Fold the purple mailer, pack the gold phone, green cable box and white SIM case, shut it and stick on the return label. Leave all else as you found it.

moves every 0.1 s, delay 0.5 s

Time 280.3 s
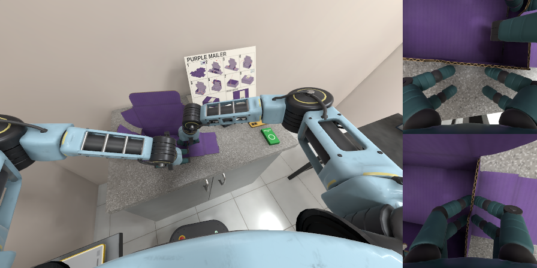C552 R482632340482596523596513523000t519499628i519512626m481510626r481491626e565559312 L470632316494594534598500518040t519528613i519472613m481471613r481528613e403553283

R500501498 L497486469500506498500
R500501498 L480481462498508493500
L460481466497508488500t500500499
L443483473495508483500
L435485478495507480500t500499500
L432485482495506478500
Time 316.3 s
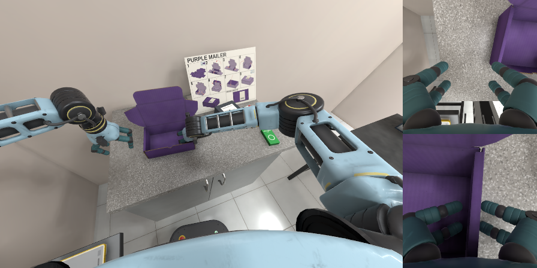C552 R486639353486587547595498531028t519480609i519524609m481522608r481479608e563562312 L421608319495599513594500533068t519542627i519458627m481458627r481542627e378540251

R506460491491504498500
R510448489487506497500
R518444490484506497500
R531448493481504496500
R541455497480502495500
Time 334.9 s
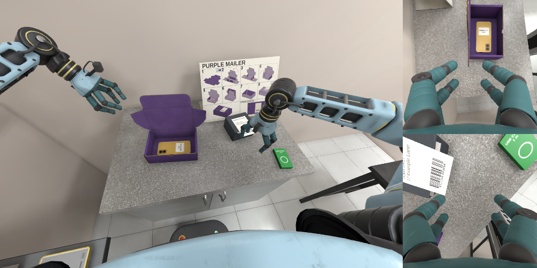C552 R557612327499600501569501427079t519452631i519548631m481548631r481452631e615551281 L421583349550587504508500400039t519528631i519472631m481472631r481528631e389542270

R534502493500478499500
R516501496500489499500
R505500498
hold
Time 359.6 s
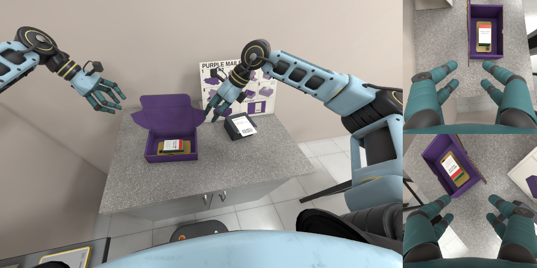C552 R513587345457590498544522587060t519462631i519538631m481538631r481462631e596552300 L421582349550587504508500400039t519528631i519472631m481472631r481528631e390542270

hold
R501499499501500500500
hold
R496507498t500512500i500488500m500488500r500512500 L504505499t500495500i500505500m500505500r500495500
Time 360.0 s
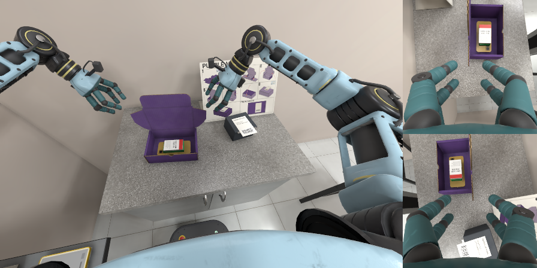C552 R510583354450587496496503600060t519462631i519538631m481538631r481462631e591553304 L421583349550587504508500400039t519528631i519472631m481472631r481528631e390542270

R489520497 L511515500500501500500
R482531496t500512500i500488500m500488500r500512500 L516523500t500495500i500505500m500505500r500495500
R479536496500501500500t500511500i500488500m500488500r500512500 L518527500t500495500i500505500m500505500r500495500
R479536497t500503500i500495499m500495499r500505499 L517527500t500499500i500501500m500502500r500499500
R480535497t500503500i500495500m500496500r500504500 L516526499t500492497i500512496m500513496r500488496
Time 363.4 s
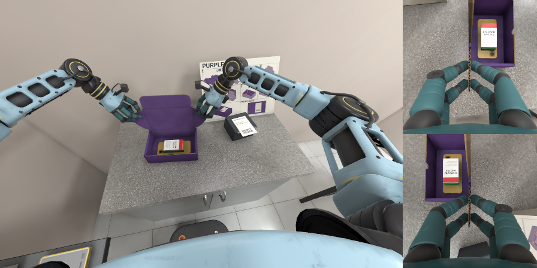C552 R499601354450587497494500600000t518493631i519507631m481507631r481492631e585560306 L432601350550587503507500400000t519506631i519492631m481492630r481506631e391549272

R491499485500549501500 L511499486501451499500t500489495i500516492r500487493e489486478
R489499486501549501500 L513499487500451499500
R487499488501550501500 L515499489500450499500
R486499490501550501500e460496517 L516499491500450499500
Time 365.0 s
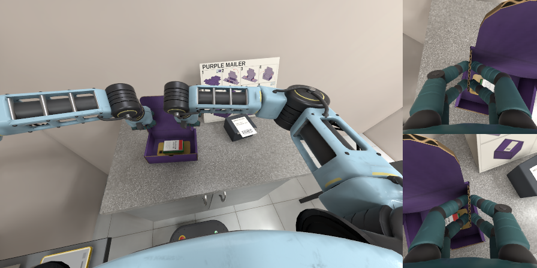C552 R489602346509587549598500481000t518493631i519506631m481507631r481493630e561557312 L443602342484587547595500532000t519507631i519493631m481491631r481505630e392537271

R506499498500485500500t500499500i500499500m500501500r500501500 L496499498500515500500t500499500i500499500m500501500r500499500
R508499498500479500500t500498500i500502500m500502500r500498500 L493499497500521500500t500502500i500498500m500498500r500502500
R509499498500477500500t500496500i500504500m500504500r500496500 L492499497500523500500t500504500i500496500m500496500r500504500
R509499499500476500500t500490500i500511500m500509500r500489500 L492499498500524500500t500511500i500490500m500490500r500512500
R509500500500476500500t500482499i500518499m500519499r500483500 L492500499500524500500t500518499i500483499m500481499r500519500
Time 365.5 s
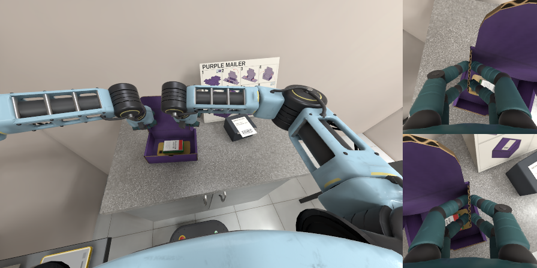C552 R489602346510587549598500479000t518493631i519506631m481507631r481493630e559557312 L443602342483587547594500534000t519507631i519493631m481491631r481505630e393537272

R509500501500476500500t500486500i500515500m500519499 L493500499500524500500t500515500i500486500m500480499
R509500501500476500500m500516498 L492499500501524500500m500483498
R509499501500476501500m500504499 L492499500501524499500t500502500m500495499
R510497500500476501500m500497500 L492497499501524499500m500504500r500502500
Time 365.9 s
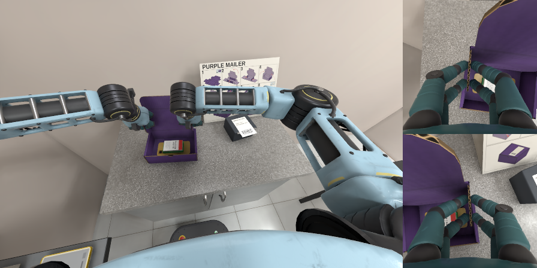C552 R490602345501587550600500498003t518490631i519509631m481511631r481491631e566557312 L442602342492587549599500516002t519509631i519490631m481488631r481507631e388538268

R512486495500480500500 L491486493500520500500m500508501
R515473488499485500500m500496501 L489472486499515500500e490496479
R517460482497492502500 L486460480497508498500e490491475
R520457481493499505500 L484457478494501495500
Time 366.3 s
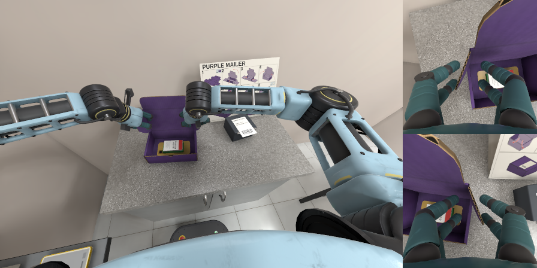C552 R492602346488587549597500525034t518474631i519525631m481530631r481476631e575557310 L439602342505587549599501489034t519526631i519476631m481468631r481524631e384540261

R521467488483512510500 L482468485485489487500
R521483498473524516500 L481483495476477480500
R521496506465533520500 L480496503469468475500
R521504511461537522500 L480503507465463472500
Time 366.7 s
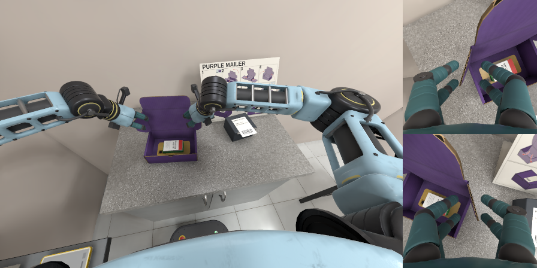C552 R496599345477586545589500546036t518474631i519526631m481527631r481475631e584555307 L437599341517587547594500467035t519526631i519474631m481473631r481526631e380541255

R521506511460539523500 L480506508464461472500
R521507510460539524500 L480506507464461471500
R521507510460540524500 L480507506464460472500
R520509511461540523500 L481509507464460472500e510509522
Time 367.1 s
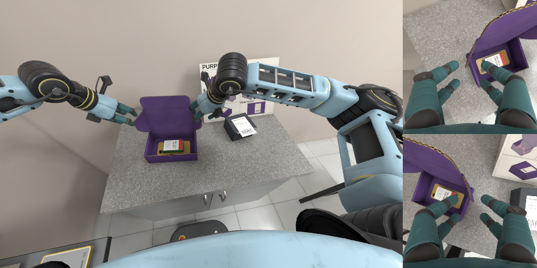C552 R502588341471589534591515539036t518474631i519526631m481526631r481474631e591552305 L431588336524590538596486474035t519526631i519474631m481474631r481526631e378539251

R515514514460541520500 L485514511463459474500
R510520516460541518500 L489519515463459477500
R504526520459542515500e499514498 L495525520462458480500
R499530522459542512500 L499530523461458483500
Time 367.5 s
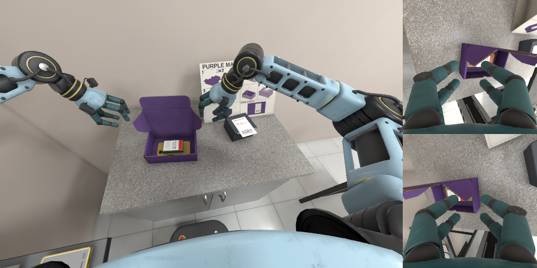C552 R508589343457590509589544487036t518474631i519526631m481526631r481474631e596557300 L425590338541590515586456525035t519526631i519474631m481474631r481526631e380540255

R496531522461539510500 L502531523463461485500
R495529519466534508500 L503529520468466488500
R496520513477524505500 L503520513478477492500
L502510506488487496500
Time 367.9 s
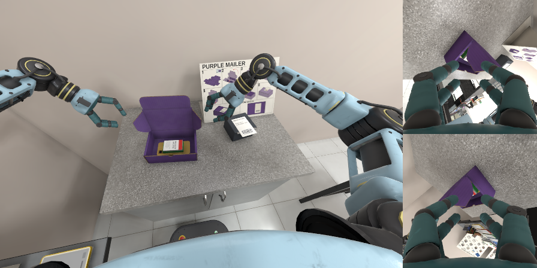C552 R512593347438578495559543432036t518474631i519526631m481526631r481474631e600562296 L420593341563578503549457576035t519526631i519474631m481474631r481526631e383544262

hold
hold
L501500498
R500500499500500500500
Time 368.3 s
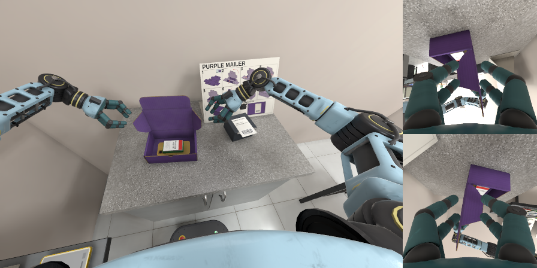C552 R511603354426567494518511402036t518474631i519526631m481526631r481474631e599567296 L420603348575567503505490599035t519526631i519474631m481474631r481526631e390551271

R499500499 L503500499
R489499497 L512499498
R479499494 L522499497
R472499490 L528499493
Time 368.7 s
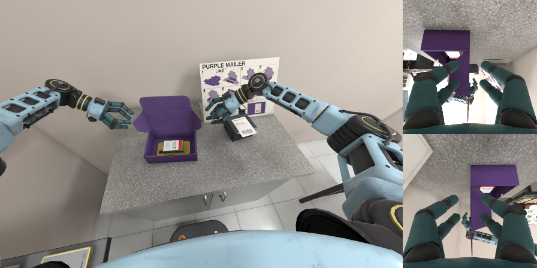C552 R510605356424565495507500400036t518474631i519526631m481526631r481474631e598568297 L420605350577564505493500600035t519526631i519474631m481474631r481526631e392553273

R470499486 L530499490
R469499484 L531498489
R468499486 L533498490
R466499491 L534499496
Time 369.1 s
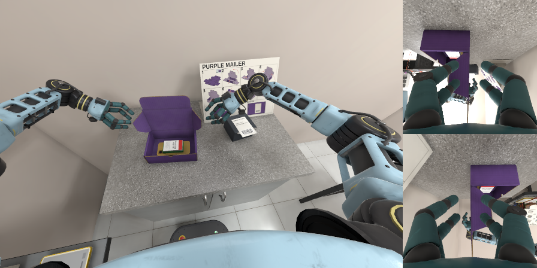C552 R510605356424565495506500400036t518474631i519526631m481526631r481474631e598568297 L421606350576564505493501600035t519526631i519474631m481474631r481526631e392553273

R467499497 L533499502m500499500
R476499500 L524499504
Rm500501500
hold
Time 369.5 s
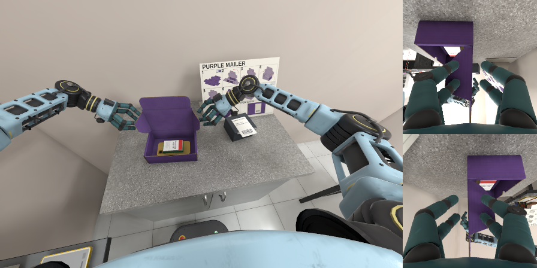C552 R500605353424565495507500400036t518474631i519526631m481526631r481474631e595569299 L430606348576565505493500600035t519526631i519474631m481474631r481526631e389552270

R498499499
hold
hold
R499500499t500506500i500495500r500504501 L503500499t500495500i500505500m500499500r500496500
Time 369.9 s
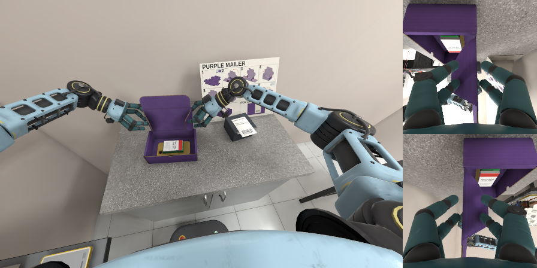C552 R490605351424565495507500400036t518474631i519526631m481526631r481474631e589569302 L440605348576564505494500600035t519526631i519474631m481474631r481526631e390551271

R497500500 L504500500
R496500500t500506500i500495500r500504500 L505500500i500505500
R496500500t500506500i500495500r500505500 L505499500t500496500i500505500r500496500
R496500500t500506500i500495500r500506500 L505499500t500496500i500505500r500496500
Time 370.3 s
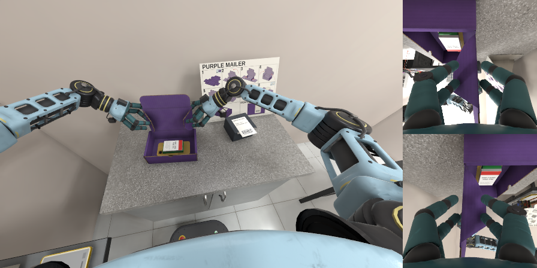C552 R489605352424565495507500400036t518474631i519526631m481526631r481474631e588569303 L441605349576564505493500600035t519526631i519474631m481474631r481526631e390551272

R496499500t500506500i500495500 L506499501t500496500i500505500
R495499499t500500499i500495500r500505500 L506499501t500501500i500505500r500496500
R495499499i500495500r500506500 L505499500i500505500r500496500
R495499499i500495500r500501500 L505499500i500505500
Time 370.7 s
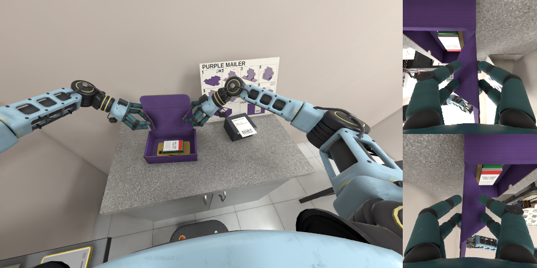C552 R488605352424564495507500400025t518480631i519521631m481526631r481478631e587569303 L442605349576564505494500600025t519521631i519479631m481473631r481522631e390551272

R495500499t500499500i500495500 L505500500i500505500r500496500
Ri500495500 Li500505500r500501500
Ri500495500 Li500505500
Rt500504499i500492497m500492499r500510497 Lt500495499i500508497m500508499r500493498
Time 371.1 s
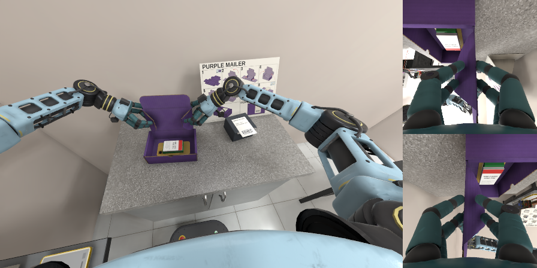C552 R487605352424565495507500400016t518484631i519516631m481527631r481483631e586569303 L444605349576564505494500600017t519518631i519485631m481472631r481518631e391551272

Rt500516493i500477486m500474491r500527487 Lt500484494i500523487m500526492r500475489
Rt500525487i500465474m500461480r500540474 Lt500474488i500535474m500539481r500461477
Rt500524486i500463470m500463478r500539472 Lt500476486i500536470m500538478r500462473
Rt500520489i500465471m500475486r500530478 Lt500480488m500523486r500470478
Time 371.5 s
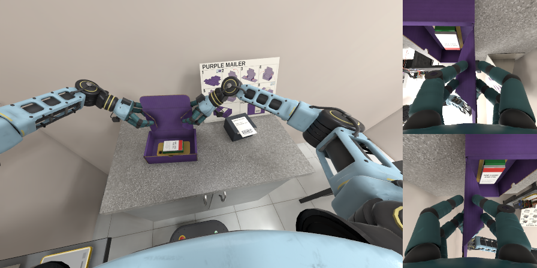C552 R485605352424565495507500400012t518482631i519511631m481527631r481483632e585569304 L445605350576564505493500600014t519520631i519490631m481472631r481517631e392551273

R502498499t500519489 Lt500481489m500522487
Lr500471479
Lm500523487
Rt500514493i500472480m500481490r500524485 Lt500486492i500527480m500518491r500477485
